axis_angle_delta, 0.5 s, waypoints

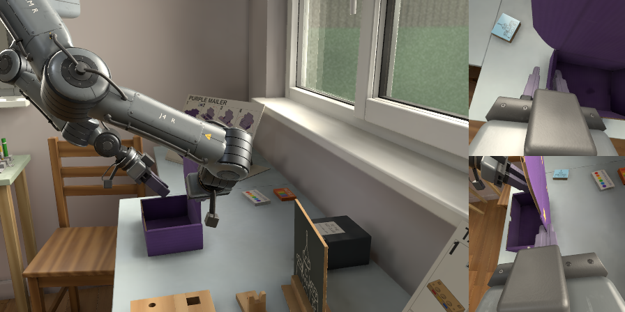R 391 -76 144, -25 78 -57, 95 30 0, 3. L 271 116 85, 66 16 -74, 25 -97 1, 30. Base. Camera 453 -1025 525, 2 96 -29, 100 -2 -1

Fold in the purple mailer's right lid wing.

right position: 0.0 0.0 0.0; rotation: -0.68 0.23 -0.69 0.1; gripper: 0.0
left position: 0.3 2.6 3.4; rotation: 0.03 -0.36 -0.93 10.6; gripper: 6.6
